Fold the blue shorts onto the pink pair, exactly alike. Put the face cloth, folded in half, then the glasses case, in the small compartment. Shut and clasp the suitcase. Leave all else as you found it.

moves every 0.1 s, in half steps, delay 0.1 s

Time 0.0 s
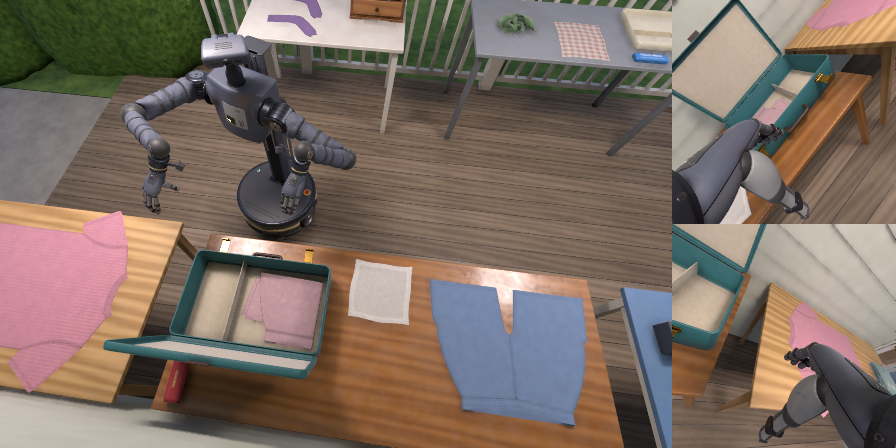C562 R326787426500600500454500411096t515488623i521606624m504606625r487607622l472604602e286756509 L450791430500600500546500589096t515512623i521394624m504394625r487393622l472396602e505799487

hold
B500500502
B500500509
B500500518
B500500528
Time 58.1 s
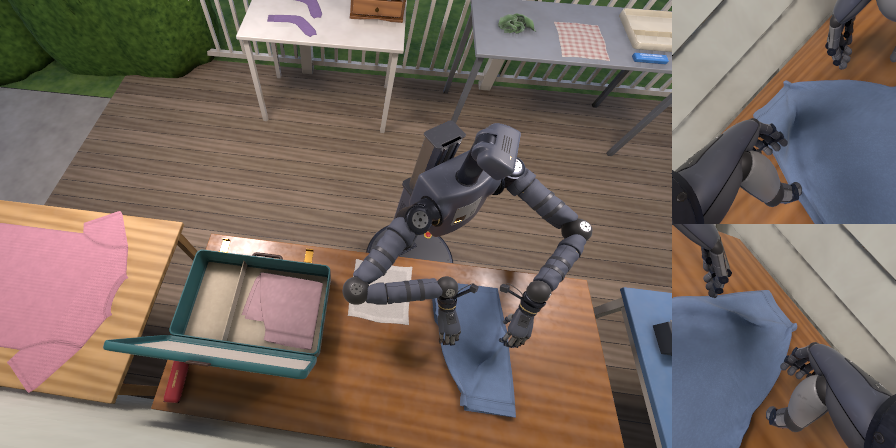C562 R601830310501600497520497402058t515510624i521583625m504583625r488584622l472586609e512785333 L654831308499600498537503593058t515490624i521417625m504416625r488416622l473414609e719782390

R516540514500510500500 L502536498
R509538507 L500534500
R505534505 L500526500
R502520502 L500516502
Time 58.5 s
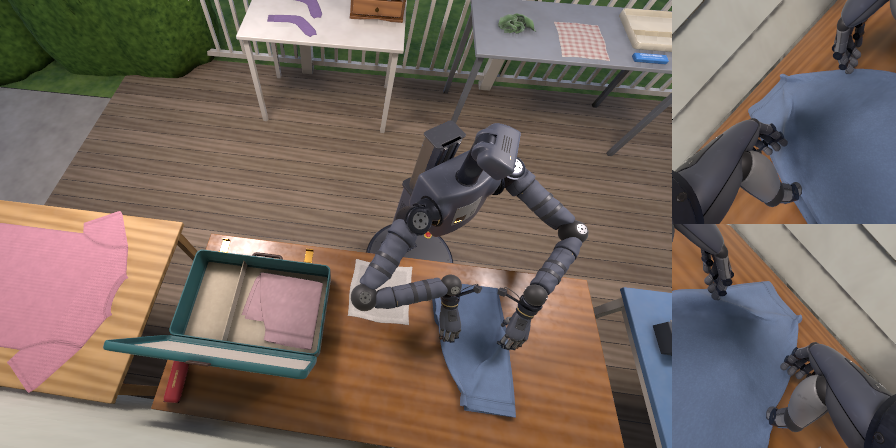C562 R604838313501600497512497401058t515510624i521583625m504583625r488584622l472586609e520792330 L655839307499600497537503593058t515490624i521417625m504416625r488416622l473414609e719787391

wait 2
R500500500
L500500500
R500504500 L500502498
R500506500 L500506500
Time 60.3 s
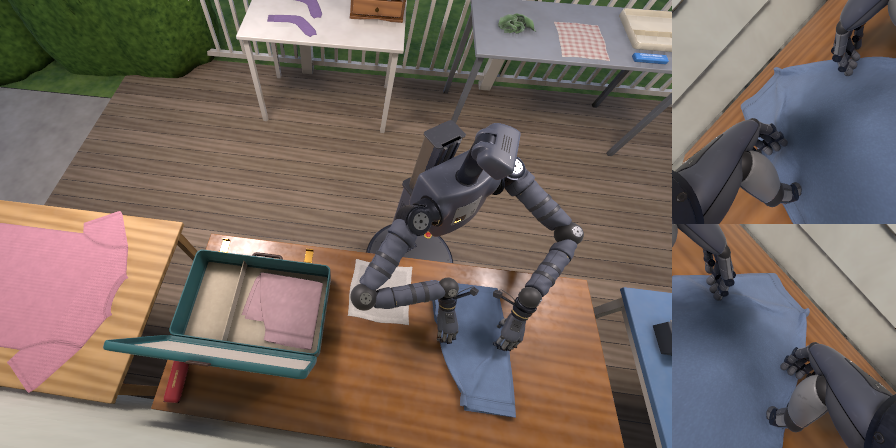C562 R604846313501600497513497401058t515510624i521584625m504583625r488584622l472586609e520795331 L655846307499600497537503593058t514490624i521417625m504417625r488416622l473414609e718791391

Rt501505500i500495500m500496500r500496500l500496500 Lt501495500i500504500m500504500r500504500l500505500
R500506500m500495500r500495500 L500504500i500505500m500505500r500505500
Ri500495500m500495500r500495500l500496500 Lt501495500i500505500m500505500r500505500l500505500
Ri500495500m500495500r500495500l500496500 Lt501495500i500505500m500505500r500505500l500505500
Rt501505500i500495500m500495500r500495500l500496500 Li500505500m500505500r500505500l500505500
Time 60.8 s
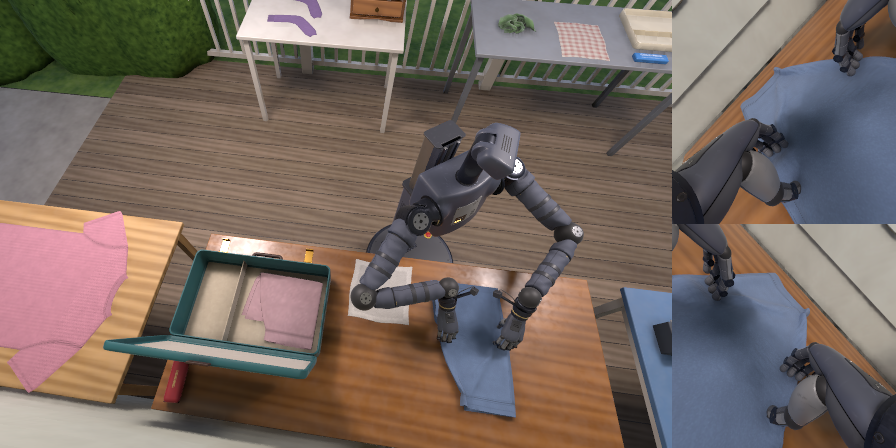C562 R604846314501600497513497401052t514512624i521579625m504579625r488580622l472582609e520795331 L654846307499600497537503593052t515487624i521421625m504421625r488421622l473419609e718791391

Ri500495500m500495500r500495500l500496500 Lt500495500i500505500m500505500r500505500l500505500
Ri500495500m500495500r500495500l500496500 Li500505500m500505500r500506500l500505500
Rt501505500i500496500m500495500r500495500l500496500 Lt500495500i500505500m500505500r500506500l500505500
Rt501506500i500496500m500495500r500495500l500496500 Lt500495500i500505500m500505500r500506500l500505500
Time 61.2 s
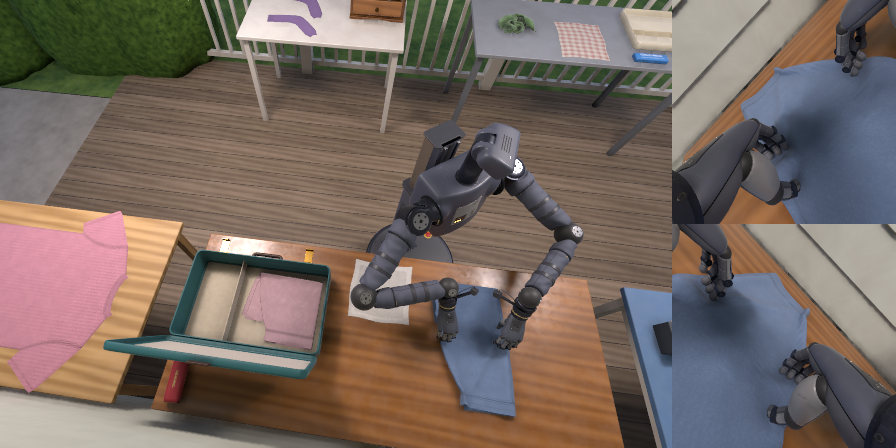C562 R604846314501600497513497401046t514513624i521574625m504574625r488574622l472577609e520795331 L654846307499600497537503593044t515485624i521426625m504426625r488427622l472425609e718791391

Ri500496500m500494500r500495500l500496500 Lt500495500i500505500m500505500r500506500l500505500
Rt501506500i500495500m500494500r500495500l500495500 Lt501494500i500505500m500505500r500506500l500505500
Rt500507500i500495500m500494500r500495500l500495500 L502506498t501494500i500505500m500506500r500506500l500505500
Ri500495500m500494500r500495500l500495500 Lt501494500i500505500m500506500r500506500l500505500
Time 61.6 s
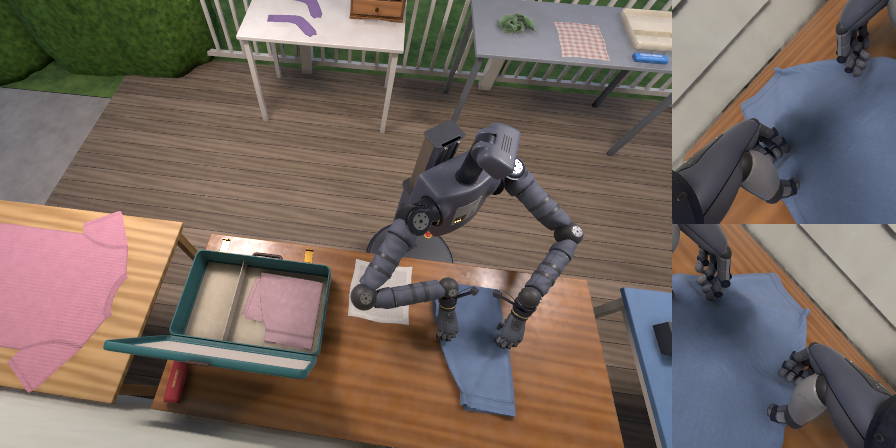C562 R604846314501600497513497401039t515514625i521569625m504568626r488568622l472572609e520795331 L654846308499600497537503593036t514482625i521431625m504431626r488434622l472432609e718791391

Rt500507500i500495500m500494500r500495500l500495500 Lt500493500i500505500m500506500r500506500l500505500
Rt501508500i500495500m500494500r500495500l501494500 Lt500493500i500506500m500506500r500506500l500505500
Rt501508500i500495500m500494500r500495500l501494500 Lt500492500i500506500m500506500r500506499l500505500
Rt501509500i500494500m500494500r500495500l500494500 Lt500492500i500506500m500506500r500506499l500505500
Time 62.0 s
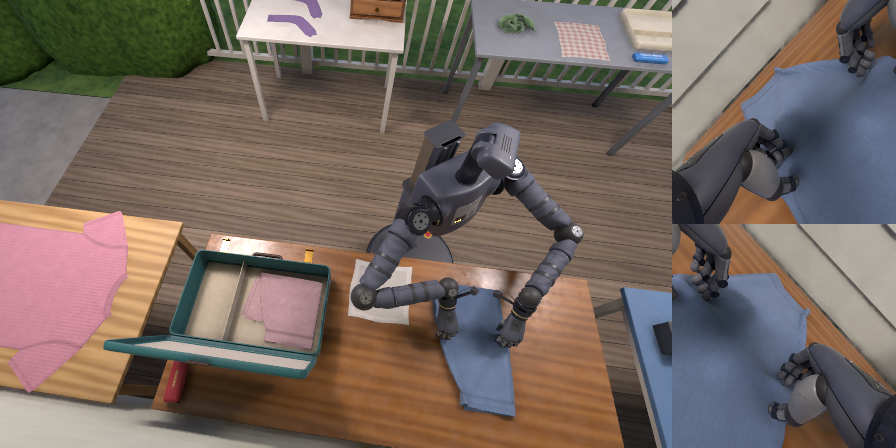C562 R604846314501600497513497401030t514518625i521564626m504561626r488561622l472565609e520795331 L654846307499600497537503593026t515478625i521437626m504438626r488441622l472438609e718791391

Rt500509499i500494500m500493499r500495500l500494500 Lt500491499i500507499m500506499r500506500l500505500
Rt500510499i500494500m500493499r500495500l500494500 Lt500491499i500507499m500506499r500505500l500505500
Rt500510499i500493499m500493499r500495500l500494500 Lt500491499i500507499m500506499r500505500l500505500
Ri500493500m500494500r500495500l500494500 Li500506500m500505500r500505500l501505500
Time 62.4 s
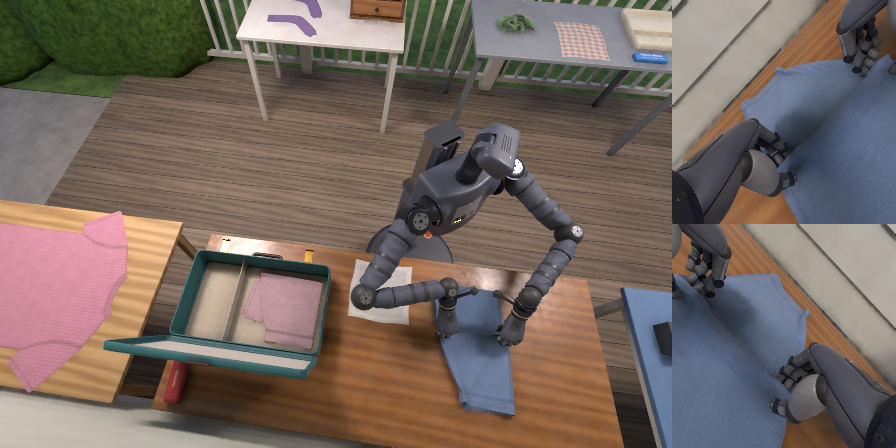C562 R604846314501600497513497401017t514524625i521558626m504554626r488555622l472558610e520796331 L654846307499600497537503593013t515472625i521443626m504444625r487448622l472444609e718791391

Rt501503499i500493499m500494499r500495500l500494500 Lt500498500i500506500m500505500l501505500
Ri500493498m500495499r500495500l500495500 Lt500499499i500507498m500506499
Rt501510498i500494498m500497498 Lt500494499i500504499m500502499
Rt502525493i499489495m501495497 Lt501479494i499509496m501505497l500501500
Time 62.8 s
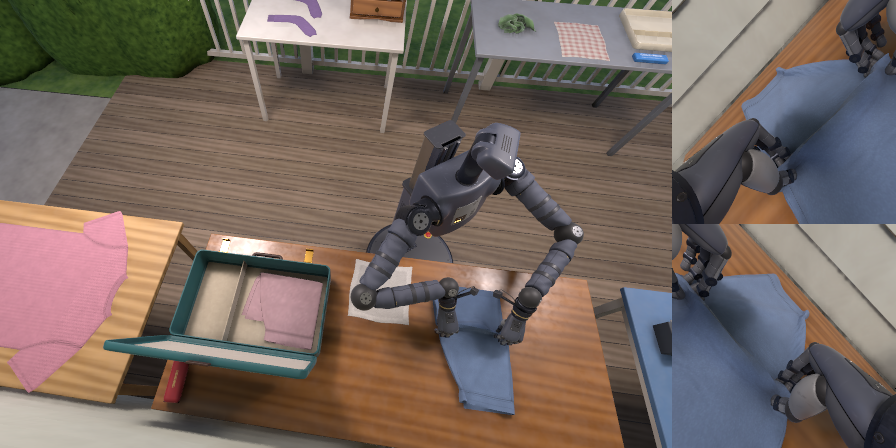C562 R604846313501600497513496401009t515526624i521552626m504549626r488549622l472550610e520796331 L654846307499600497537503593007t515471625i521449626m504449626r487452622l473450609e718791391

Rt504537486i498483492m501492495 Lt503466488i498514494m501507496
Rt504538483i498480490m501490494 Lt505459481i498520490m501510495
Li497521490
Ri498479490m501489494 Lt504461481i496522489m501512494
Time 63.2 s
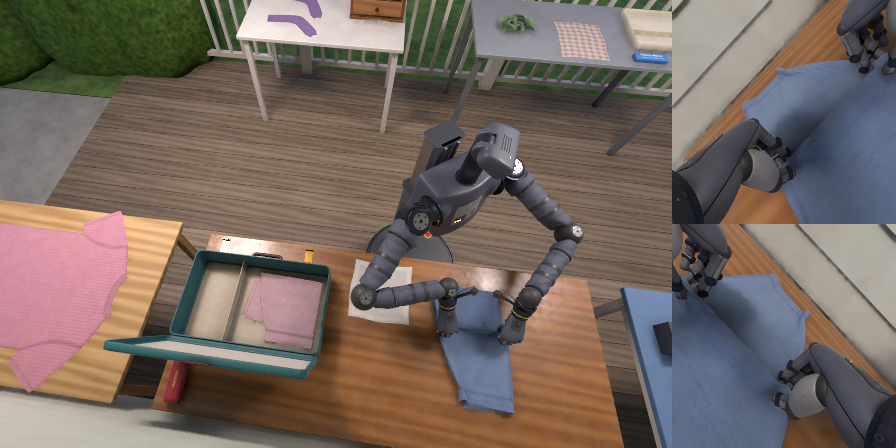C562 R604846314501600497513496401003t515532624i521551625m504549625r488548622l472549610e520796331 L655846307499600497537503593002t516466625i523449626m504450625r487453622l472451609e718791391

R498508498t505537483m502488494 L502510500i497523489
Ri498478490
hold
Rt505538482i497478489
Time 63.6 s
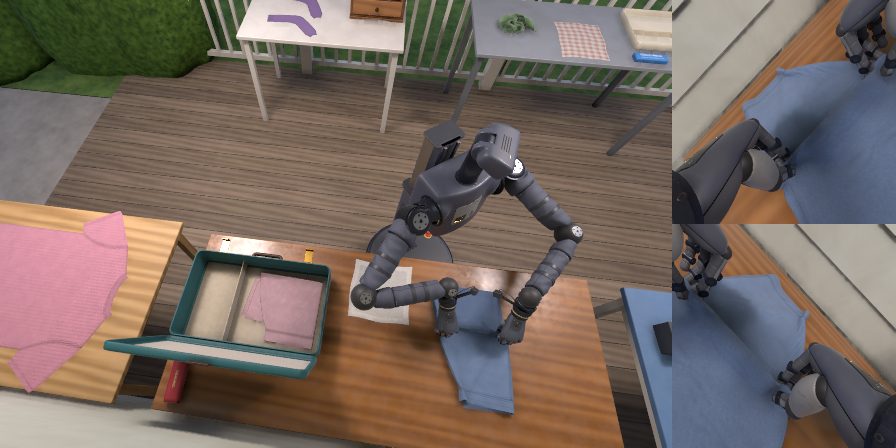C562 R604846313501600496513496401002t515532624i521550626m503549625r488548622l472549610e520796331 L654845307499600497537504593001t515465625i522449626m504450626r487452622l472451609e718791391

R498508500t505540482i497478489
hold
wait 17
R498500500 L502502500
R498490500 L502492500
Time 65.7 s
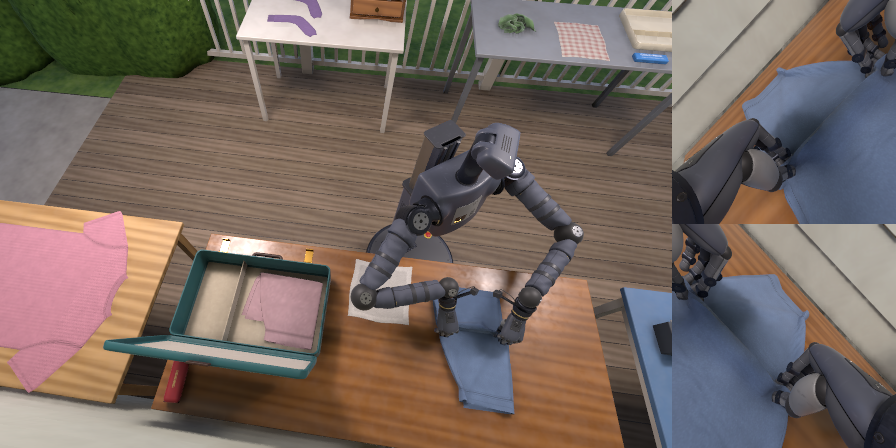C562 R604846313501600497513496401002t515532625i521550625m502548625r488547622l472549610e520796331 L654845307499600497537504593001t515465625i522449626m504450626r487452622l472451609e718791391

R498478498 L502478498
R498464500t505540481 L502464500e505474497
R498458500 L502456500
R498456500e499478494 L500456498
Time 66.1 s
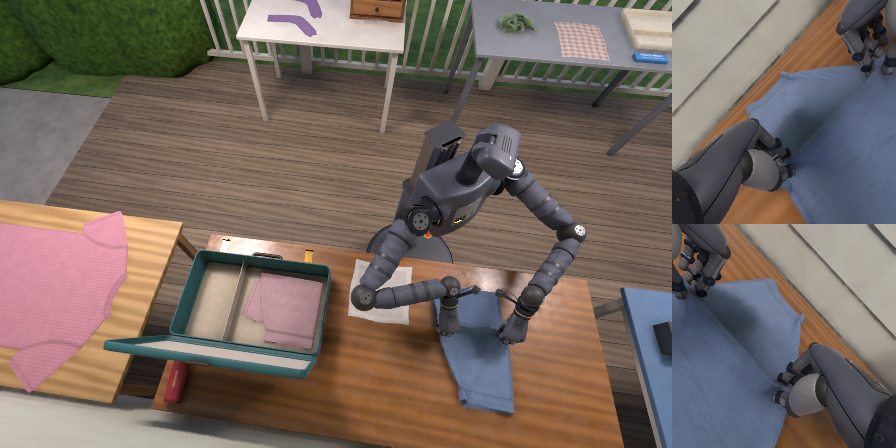C562 R604840313501600497513497401002t515532625i521550625m502548626r488547622l472549610e520794330 L655840307499600497537503593001t515465625i522449626m504450626r487452622l472451609e718789391

R500456500e503478492 L500456498
R500454500 L502456500
R500454500 L502454500
R498456500 L500454498
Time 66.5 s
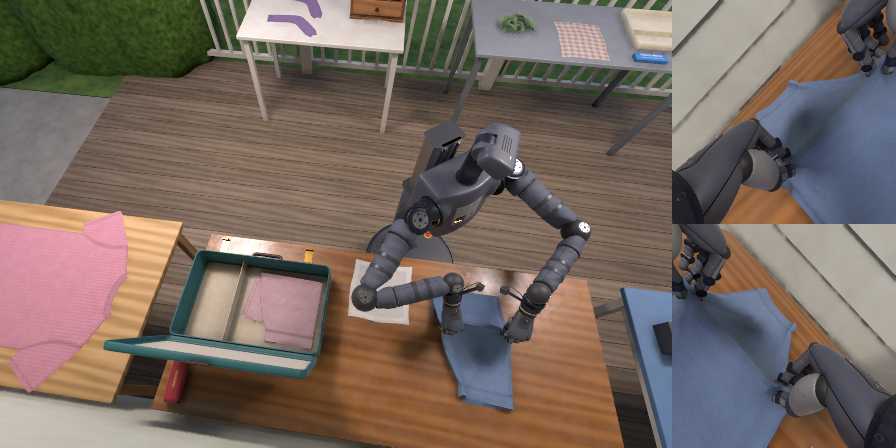C562 R604830313501600497513497401002t515532625i521550625m502548626r488547622l472549610e520790329 L655830307499600497537503593001t515465625i522449626m504450626r487452622l472451609e719783390

R498456500 L500454498
R498456498 L502456498
R500460500 L502458500
R500464500 L502464500
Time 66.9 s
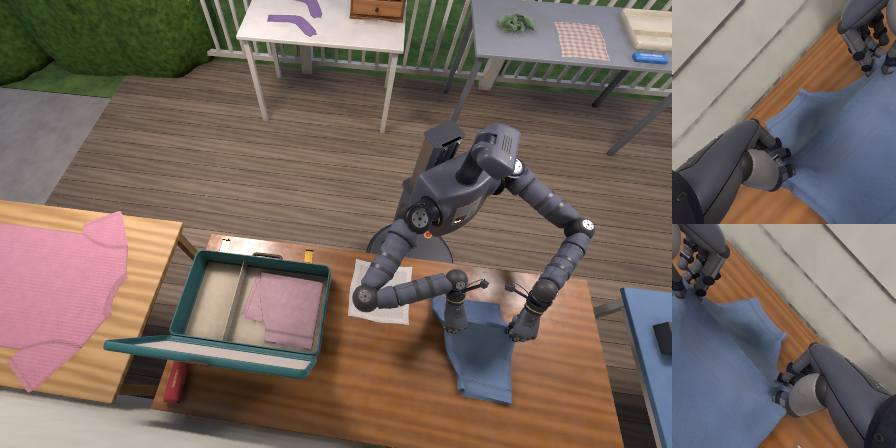C562 R604821313501600497513497401002t515532625i521550625m502548626r488547622l472549610e521787327 L655821307499600497537503593001t515465625i522449626m504450626r487452622l472451609e719779390

R498470500 L500470500
R498478500 L500476498
R498486500 L502488500
hold
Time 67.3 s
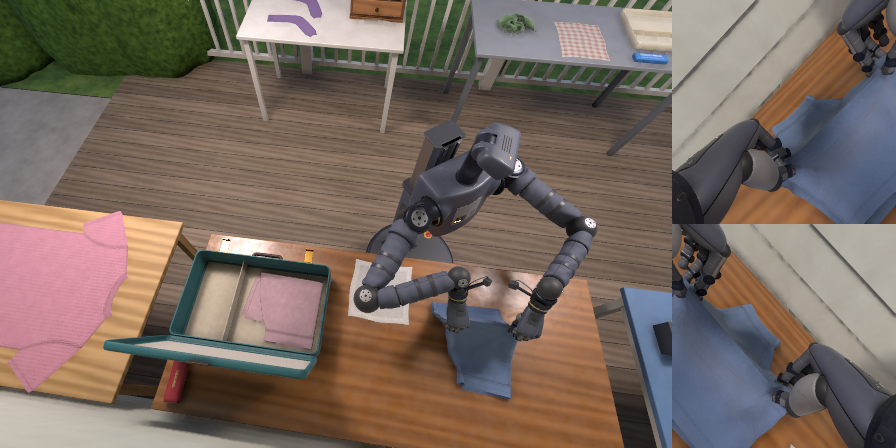C562 R604815313501600497513497401002t515532625i521550625m502548626r488547622l472549610e522785326 L654815306499600497537503593001t515465625i522449626m504450626r487452622l472451609e719775389

R500500502
hold
hold
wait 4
R500498500e498490500 L502496500e500490500
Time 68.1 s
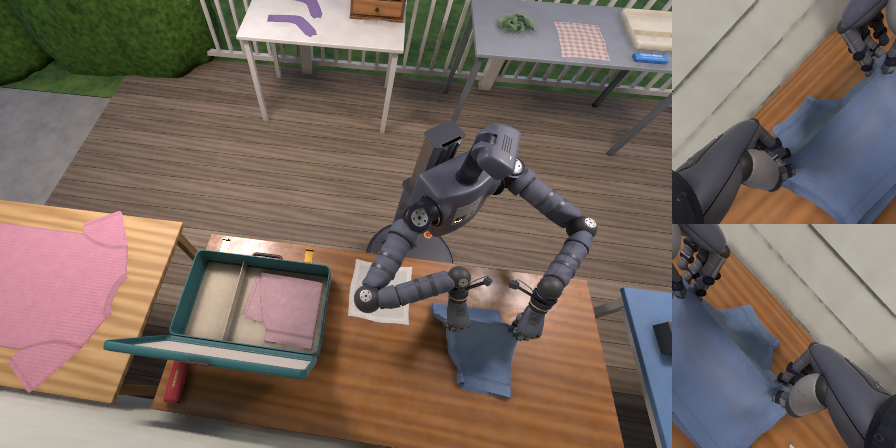C562 R604815313501600497513497401002t515532625i521550625m502548626r488547622l472549610e522784326 L655815307499600497537503593001t515465625i522449626m504450626r487452622l472451609e719775389

R500490500e498484500 L502488500e500482500
R498480500e498480502 L502480500e500478502
R498472502e498472502 L502472500e498472500
R500464502e500462500 L502464500e500464500
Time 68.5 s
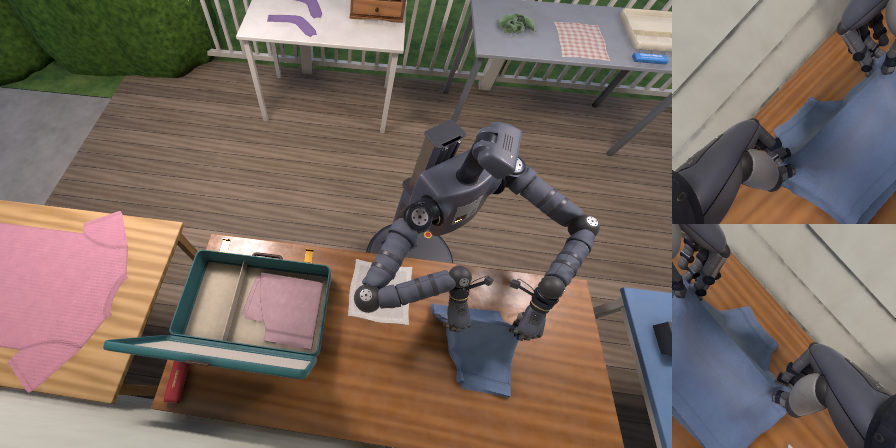C562 R604812313501600497513497401002t515532625i521550625m502548626r488547622l472549610e522782326 L655812307499600497537503593001t515465625i522449626m504450626r487452622l472451609e719772389

R500458500e500456500 L502458500e500458500
R498450500e500454500 L502452500e500452500
R498446502e502454498 L500448500e500452500
R498456502e500462500 L500456500e498462500
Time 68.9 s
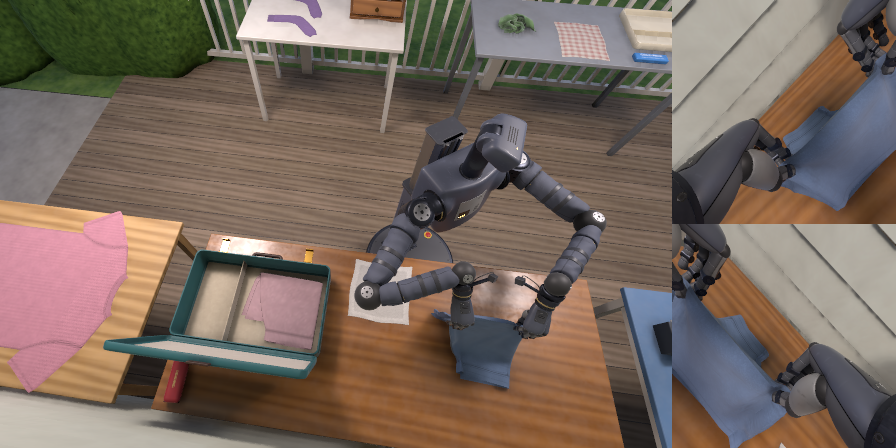C562 R604803313501600497513497401002t515532625i521550626m502548626r488547622l472549610e522773326 L655803307499600497537503593001t515465625i522449626m504450626r487452622l472451609e719763389

R500460500e500462500 L502458500t504461481e500462500
R500462500e500460500 L502462500e500460500
R500464502e500464500 L502464500m501513493e500464500
R500464502e500466500 L502466500e500466500
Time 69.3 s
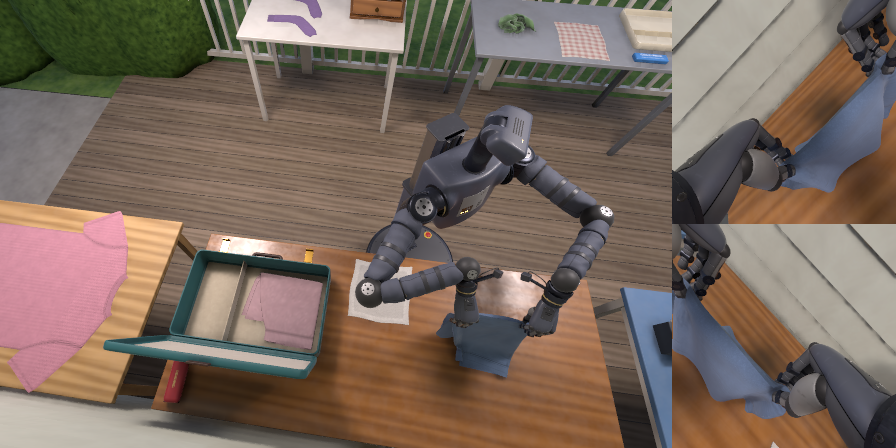C562 R604794313501600497513497401002t515532625i521550626m502548626r488547622l472549610e522764326 L655794306499600497537503593000t515465625i522449626m504449626r487452622l472451609e719754389

R500468500e500464502 L502468500e500468502
R500460500e500460500 L502460500e500460500
R498462500e498460502 L502462502e500462502
R500462502e498462502 L502462502e500462500
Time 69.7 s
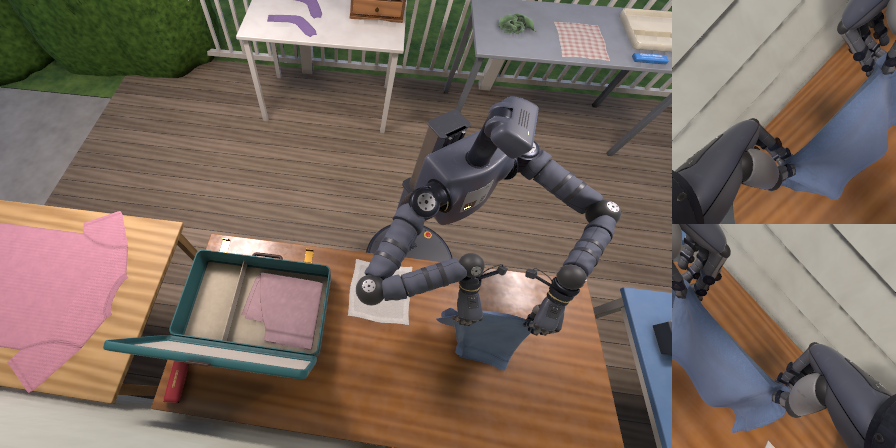C562 R604786313501600497513497401002t515532625i521550626m502548626r488547622l472549610e522756326 L655786306499600497537503593000t516464625i522449626m506449626r487452622l472451609e719746389

R500460502e500458500 L500460500e500458500
R500458502e500460500 L500458500e500458500
R498458500e500458502 L502458500e500460502
R500456500e500456500 L502456500e500456500
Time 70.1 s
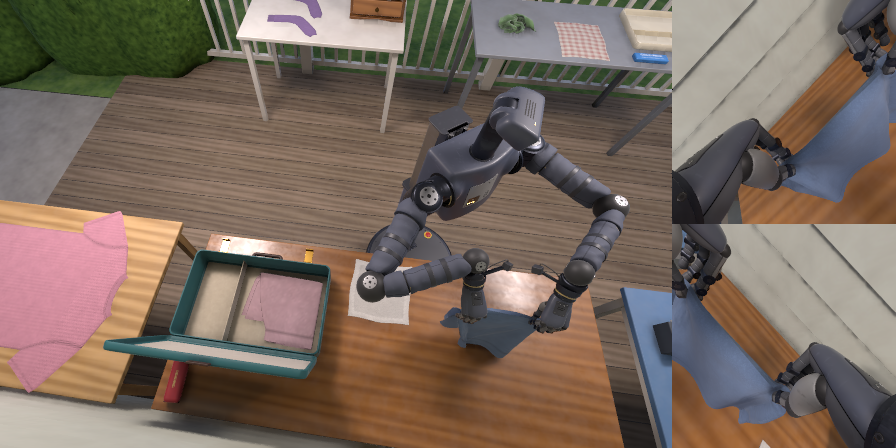C562 R604777313501600497513497401002t515532625i521550626m502548626r488547622l472549610e522747326 L655777307499600497537503593000t516464625i522449626m506449626r487452622l472451609e719738389

R500462502e500460500 L502460500e500458500
R500464502e500464500 L500464500e500464500
R498464500e498462502 L500464500e500466502
R498458500e500460502 L500460500e500462502
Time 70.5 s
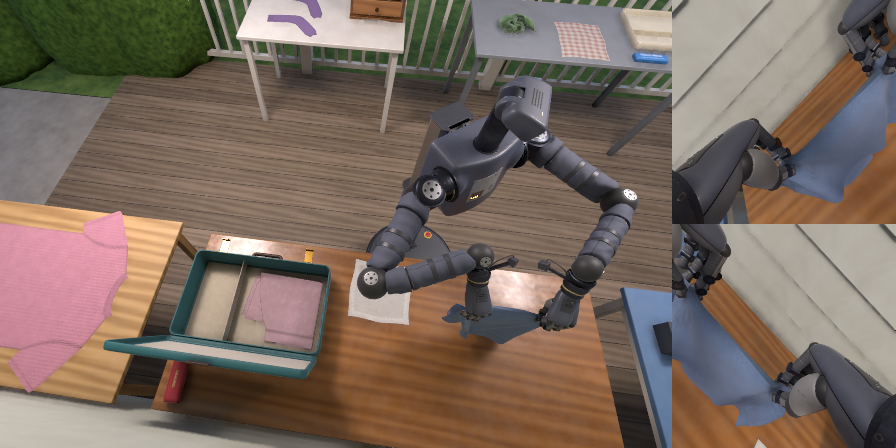C562 R604769313501600497513497401002t515532625i521550626m502548626r488547622l472549610e522739326 L655768306499600497537503593000t516464625i522449626m506449626r487452622l472451609e719729389

R500458502e500458500 L502458502e500456500
R500458502e500458500 L502458502e500456500
R500460502e500460500 L502458500e500460500
R500464500e500462500 L500462500e500464500
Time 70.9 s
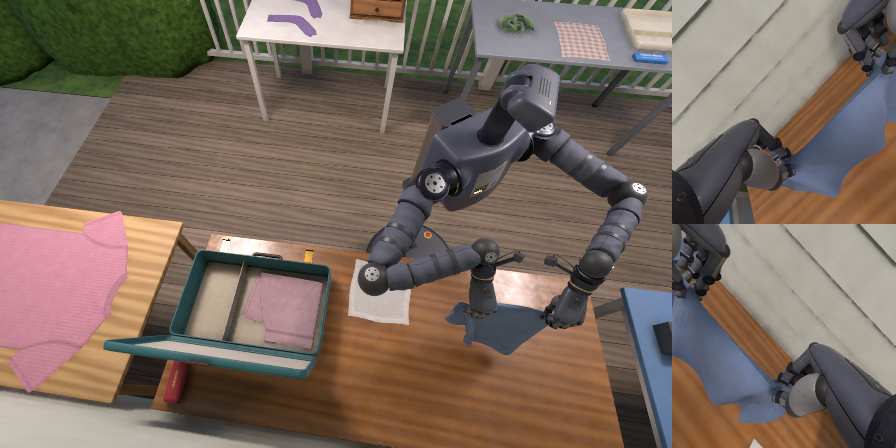C562 R604760313501600497513497401002t515532625i521550626m502548626r488547622l472549610e522730326 L655760307499600497537503593000t516464625i522449626m506449626r487452622l472451609e719720389

R498464500e500464502 L500466500e500466502
R498458500e498462502 L500462500e500460502
R500456502e500456500 L502454502e500454500
R500460502e500456500 L502456502e500456500
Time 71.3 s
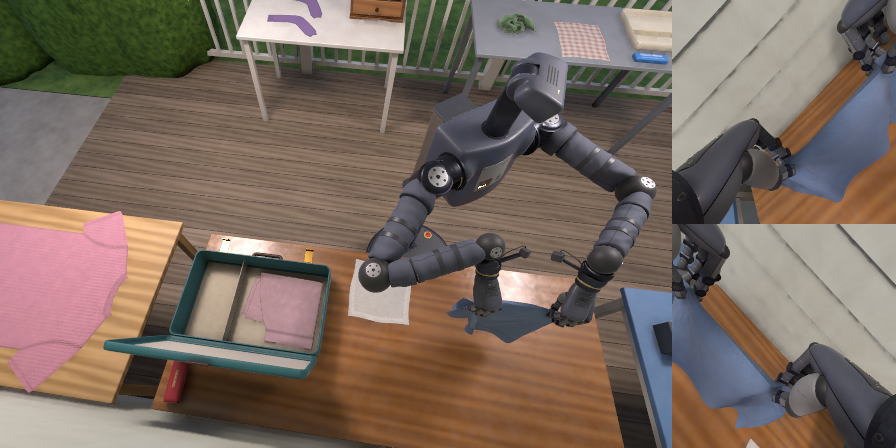C562 R604751312501600497513497401002t515532625i521550626m502548626r488547622l472549610e522721326 L655752306499600497537503593000t516464625i522449626m506449626r487452622l472451609e719712389

R500460502e500460500 L502460502e500460500
R500464502e500462500 L500466500e500464500
R500470500e498466502 L500472500e500468500
R498480500e497472504 L502478500e500474500
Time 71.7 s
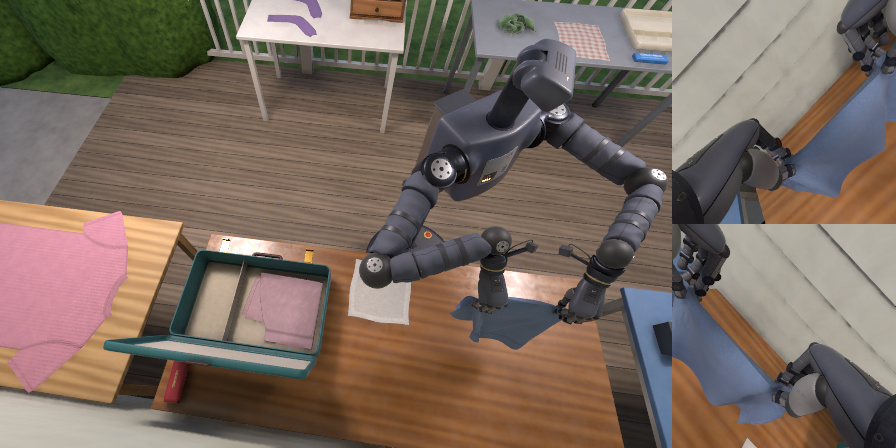C562 R604743313501600497513497401002t515532625i521550626m502548626r488547622l472549610e522713326 L655743307499600497537503593000t516464625i522449626m506449626r487452622l472451609e719703389

R498488502e500482502 L502486500e498484502
hold
hold
hold
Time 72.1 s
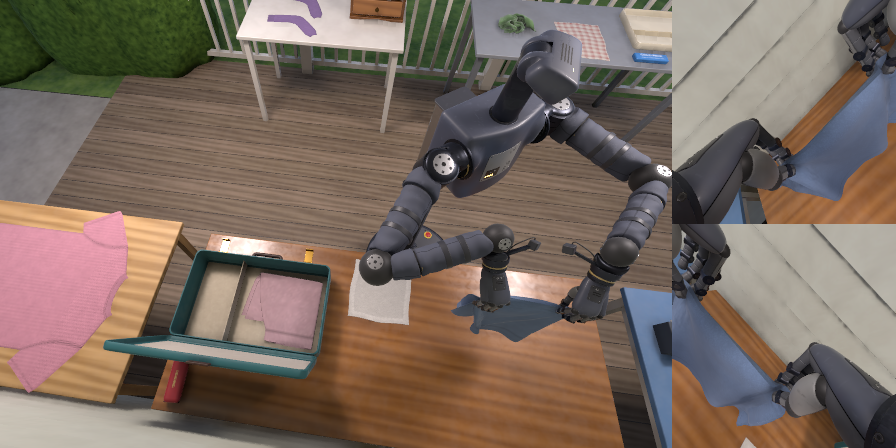C562 R604740313501600497513497401002t515532625i521550626m502548626r488547622l472549610e522709326 L655740307499600497537503593000t516464625i522449626m506449626r487452622l472451609e719700389

hold
hold
hold
hold
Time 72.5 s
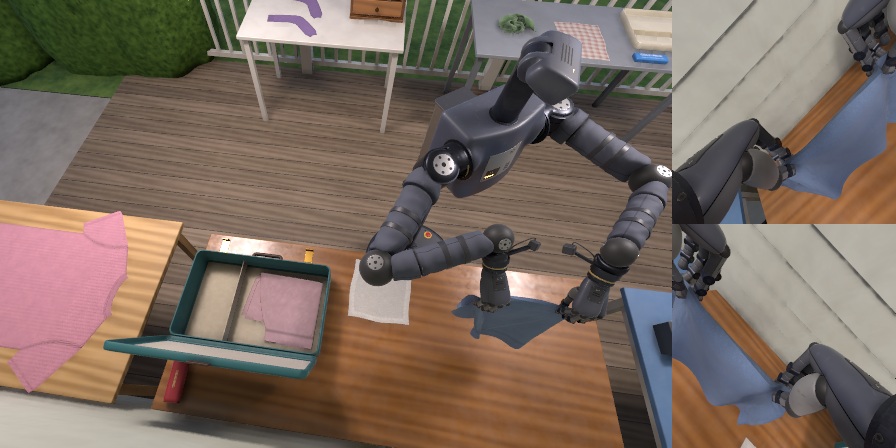C562 R604740313501600497513497401002t515532625i521550626m502548626r488547622l472549610e522709326 L655740306499600497537503593000t516464625i522449626m506449626r487452622l472451609e719700389

hold
hold
hold
hold
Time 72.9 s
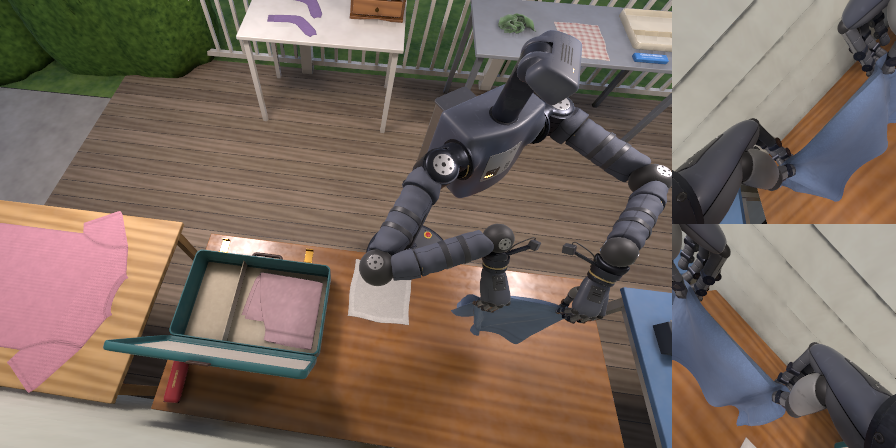C562 R604740313501600497513497401002t515532625i521550626m502548626r488547622l472549610e522709326 L655740306499600497537503593000t516464625i522449626m506449626r487452622l472451609e719700389

hold
hold
hold
hold
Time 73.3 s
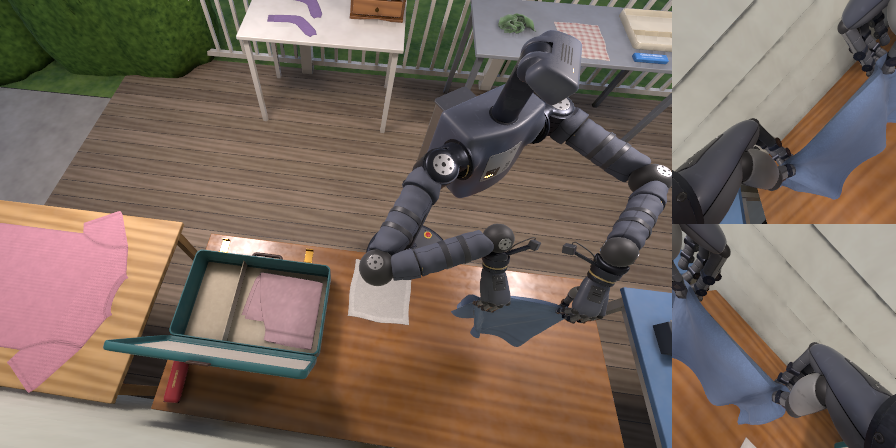C562 R604740313501600497513497401002t515532625i521550626m502548626r488547622l472549610e522709326 L655740306499600497537503593000t516464625i522449626m506449626r487452622l472451609e719700389

hold
hold
hold
hold
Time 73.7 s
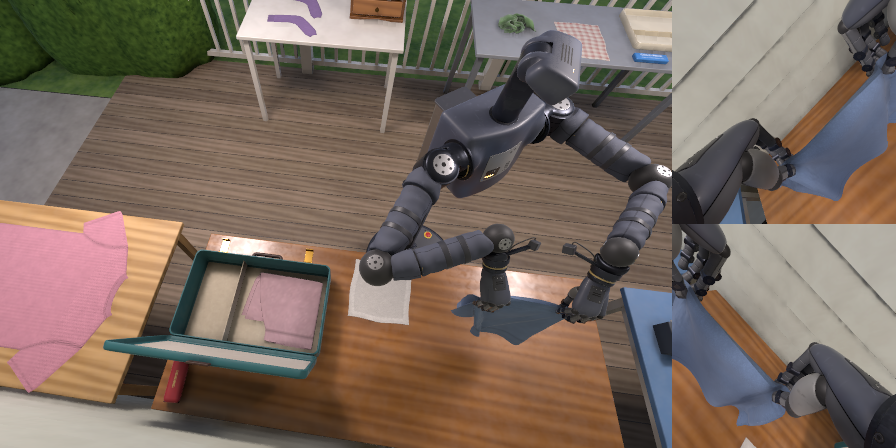C562 R604740313501600497513497401002t515532625i521550626m502548626r488547622l472549610e522709326 L655740306499600497537503593000t516464625i522449626m506449626r487452622l472451609e719700389

hold
B499500502
B498500509
B496500520
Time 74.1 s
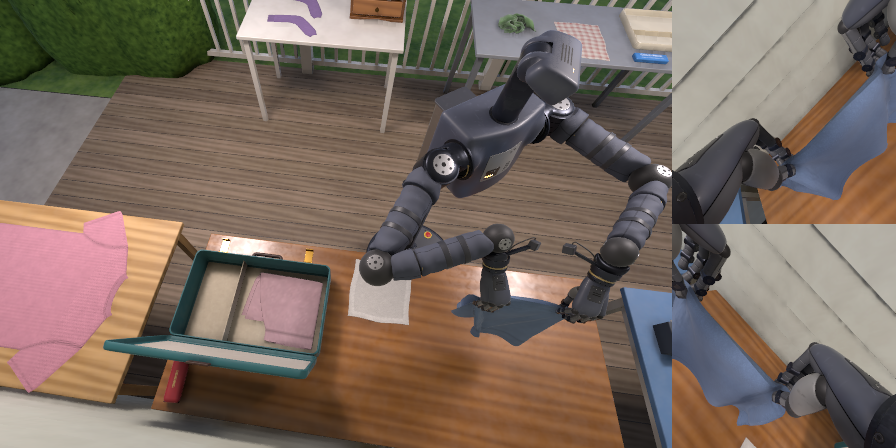C562 R604740313501600497513497401002t515532625i521550626m502548626r488547622l472549610e522709326 L655740307499600497537503593000t516464625i522449626m506449626r487452622l472451609e719700389

R502498502 B494500531
L505496505 B491500540
L505496505500498500500 B489500549
B487499557
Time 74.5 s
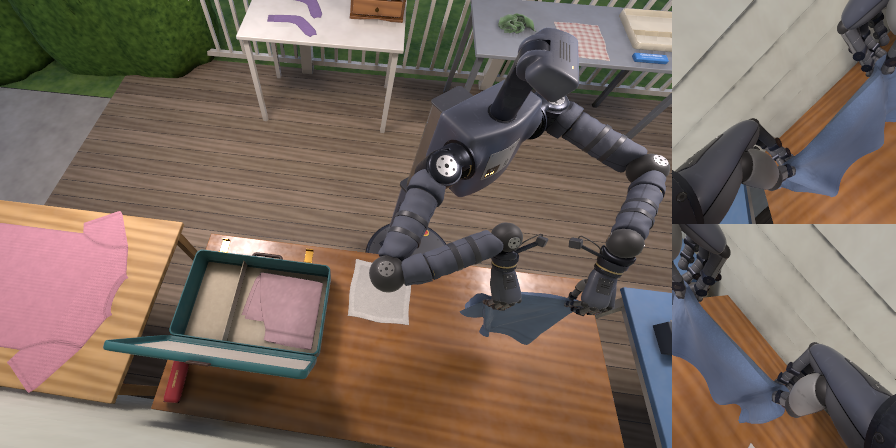C562 R613740315501600497521497402002t515532625i521550626m502548626r488547622l472549610e530709322 L664740313499600497529503596000t516464625i522449626m506449626r487452622l472451609e721700401

B486499564
R500498502 L502498502 B484499569
B483499573
B483499577
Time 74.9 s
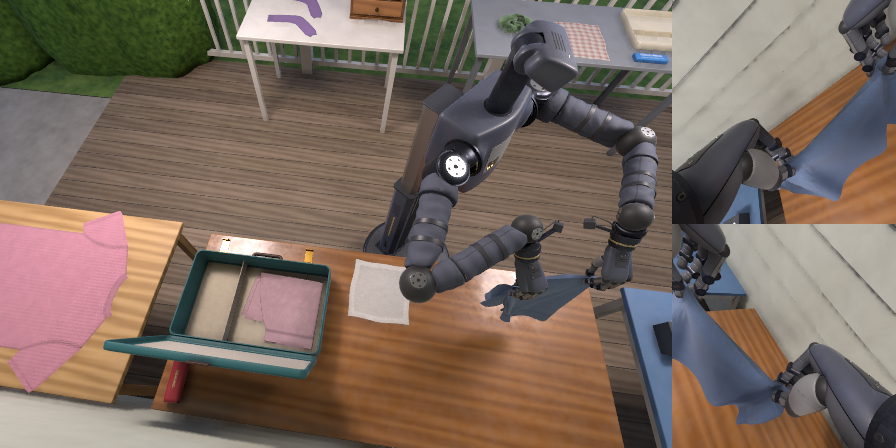C562 R633740324501600497539497408002t516533625i521550626m502548626r488547622l472549610e550709315 L683740331499600497510503599000t516464625i522449626m506449627r487452622l472451609e723700428

B483499580
R500498502 B482499581
L500498502 B482499580
B482499578
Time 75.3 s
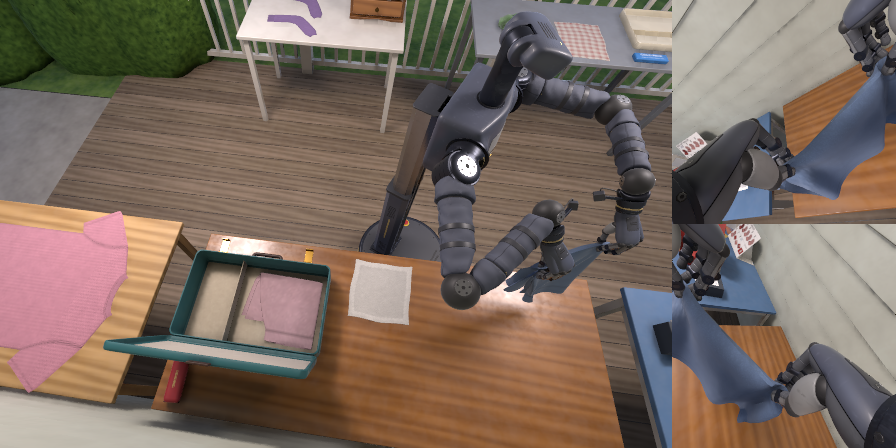C562 R655740339502600497560497420001t517533625i521551626m502548625r488547622l472549610e577709311 L702740359500600497486503599000t515464625i522449626m506449627r487452622l472451609e717700463

B483499575
B484499571
B486499564
R498498498 B488499557
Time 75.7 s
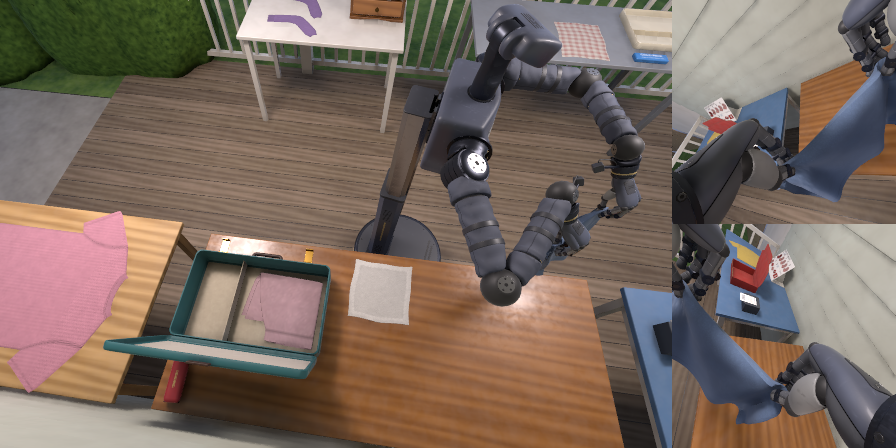C562 R671740359503600498576497435001t518533625i521551626m502547625r488547622l472549610e602709314 L713740389501600497464503593000t515464625i522449626m506449627r487452622l472451609e705700493

B489499549
B491499540
R496500497 L498498498 B493499530
B495499520
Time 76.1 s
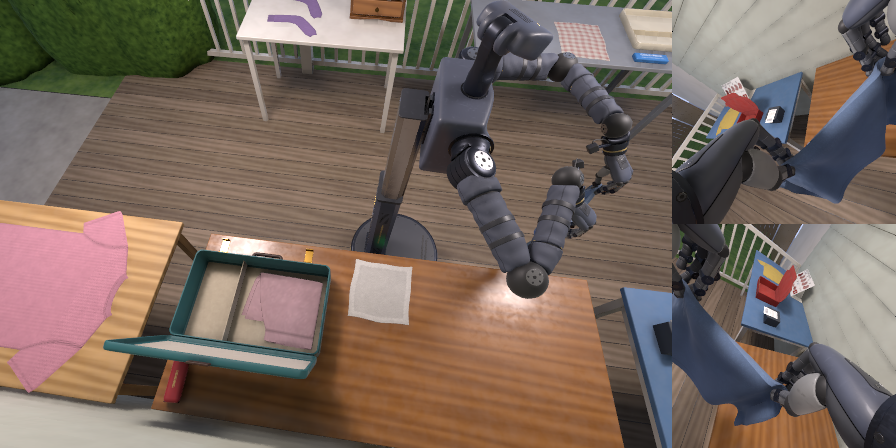C562 R680740374503600498585497448001t519533625i521551626m502547625r488547622l472549610e618709319 L717740410501600497450503587000t515464625i522449626m506449627r487452622l472451609e692700512

B497500510
R499500496 L501500496 B496500502
B489500499
B478500499
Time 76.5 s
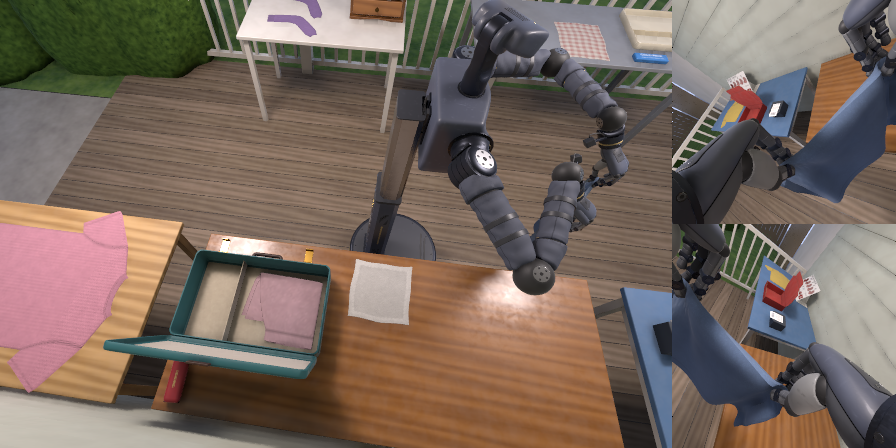C562 R681740378503600498587497451000t519533625i521551626m502547625r488547622l472549610e621709320 L717740415501600497447503585000t515464625i522449626m506449627r487452622l472451609e688700516

B467500500
R485492504 B457500499
B448500499
B441500499
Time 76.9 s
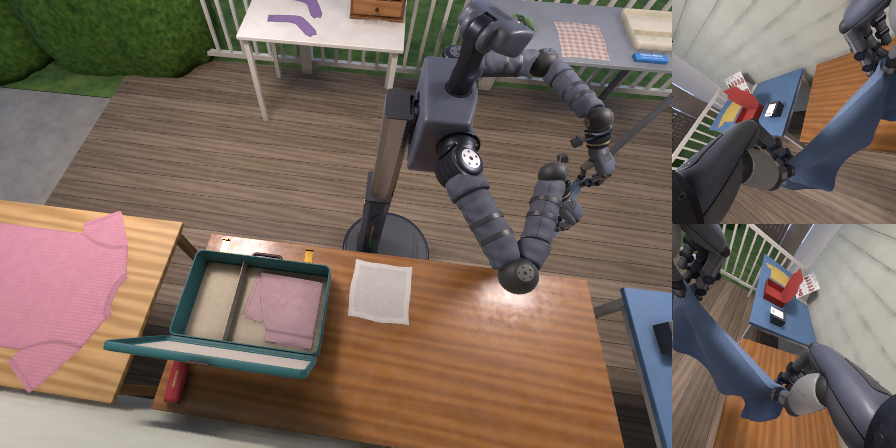C562 R669740379503600499587497451000t519533625i521551626m502547625r488547622l472549610e608709322 L704741416501600498447502585000t515464625i522449626m506449627r487452622l472451609e675700517

B437500499
L498498500 B435500499
B434500500
B434500500
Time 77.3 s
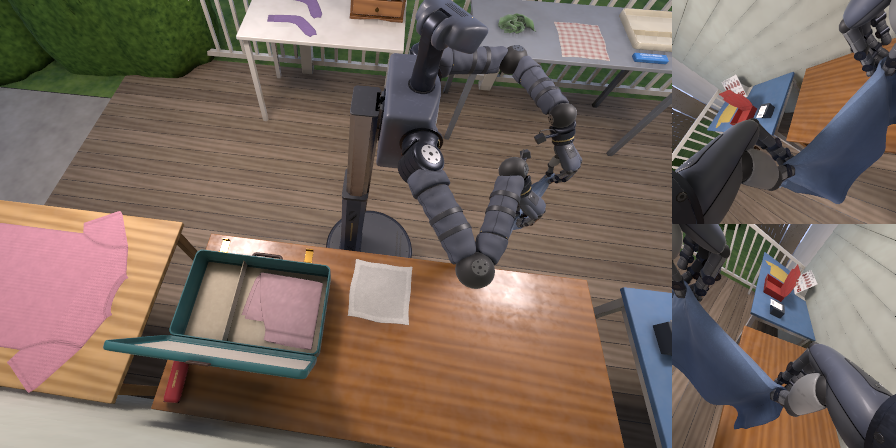C562 R641740383503600499587497451000t519533625i521551626m502547625r488547622l472549610e581709325 L677740420501600498447503585000t515464625i522449626m506449627r487452622l472451609e649700521

B438500500
B443500500
B450500500
B459500500
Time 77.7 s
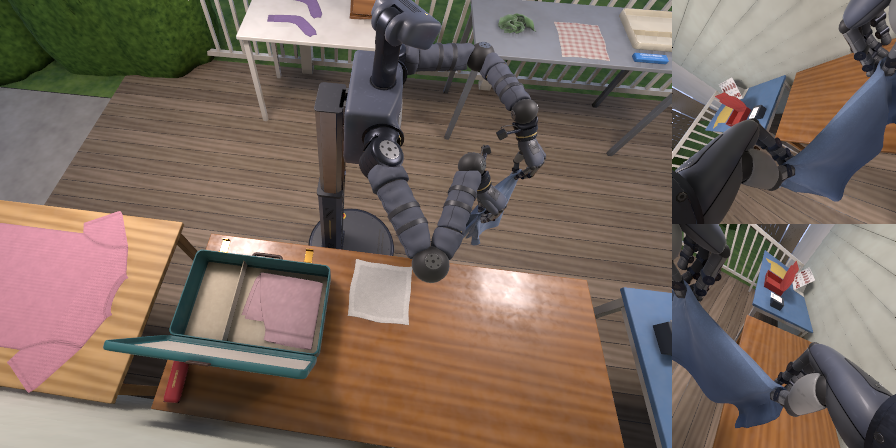C562 R613740386503600498587496451000t519533625i521551626m502547625r488547622l472549610e554709329 L649740423501600498447503585000t515464625i522449626m506449627r487452622l472451609e622700524

B469500500
B479500500
B490500499
B498500497
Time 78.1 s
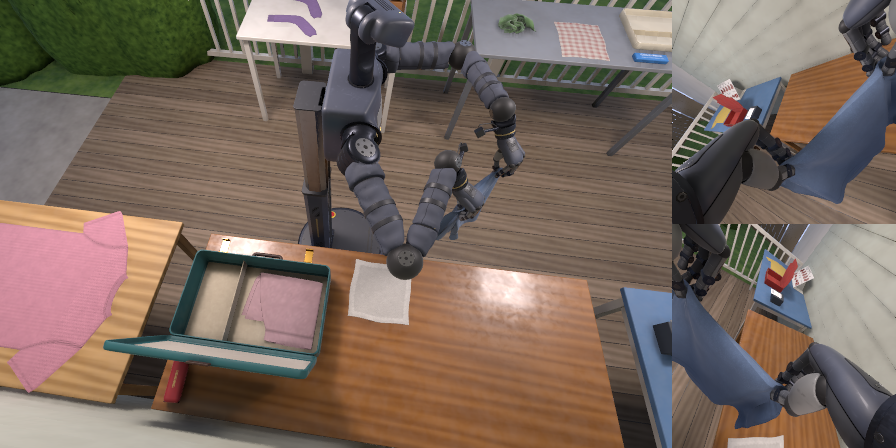C562 R599740388503600498587496451000t519533625i521551626m502547625r488547622l472549610e540709330 L635740425502600498447503585000t515464625i522449626m506449627r487452622l472451609e608700526

B500500493
B500500486
B499500478
B498500471
